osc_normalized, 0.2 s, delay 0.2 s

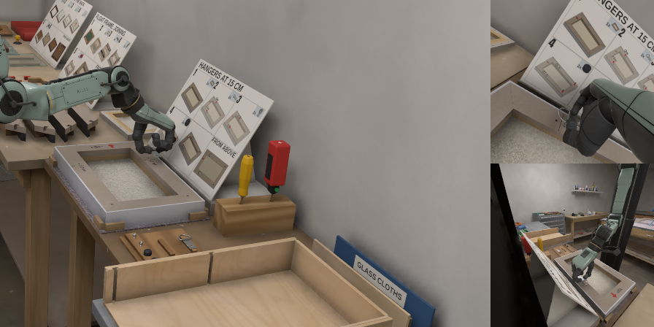R 685 13 62, 7 -1 -100, 92 -38 7, 2, tips 22 40 129, 24 70 131, 8 52 83, -14 50 73. Camera -582 -1372 783, 72 60 -36, 67 -73 12

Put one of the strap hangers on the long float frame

[0.007, 0.013, -0.003, 0.000, 0.000, 0.000, 1.00, 0.000, 0.000, 0.000, 0.000, 0.000, 0.000, 0.000, 0.000, 0.000, 0.000, 0.000, 0.000]
